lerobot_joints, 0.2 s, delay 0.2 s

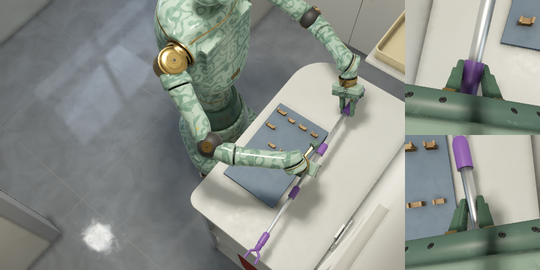R joints 64 27 -54 65 102 -86 135, 612 -150 933, 16 46 -87, 98 5 21, 18. L joints 48 24 -40 84 73 -83 145, 602 131 924, 40 -39 -83, -91 -5 -42, 30. Torso joints 369. Base. Camera 789 -788 2503, -34 29 -90, 78 62 -9
{"right_j1.pos": 63.7, "right_j2.pos": 26.6, "right_j3.pos": -54.4, "right_j4.pos": 64.5, "right_j5.pos": 101.8, "right_j6.pos": -86.2, "right_j7.pos": 134.6, "right_grip.pos": 16, "left_j1.pos": 48.0, "left_j2.pos": 24.2, "left_j3.pos": -40.1, "left_j4.pos": 83.5, "left_j5.pos": 73.5, "left_j6.pos": -83.4, "left_j7.pos": 144.8, "left_grip.pos": 27, "t1.pos": 368.7, "forward.pos": 0.0, "left.pos": 0.0, "turn_left.pos": 0.0}

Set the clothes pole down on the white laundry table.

{"right_j1.pos": 63.6, "right_j2.pos": 27.0, "right_j3.pos": -54.1, "right_j4.pos": 64.6, "right_j5.pos": 102.2, "right_j6.pos": -86.2, "right_j7.pos": 134.2, "right_grip.pos": 0, "left_j1.pos": 47.9, "left_j2.pos": 24.5, "left_j3.pos": -39.9, "left_j4.pos": 83.7, "left_j5.pos": 73.7, "left_j6.pos": -83.4, "left_j7.pos": 144.5, "left_grip.pos": 0, "t1.pos": 368.7, "forward.pos": 8.3, "left.pos": 16.7, "turn_left.pos": 0.2}
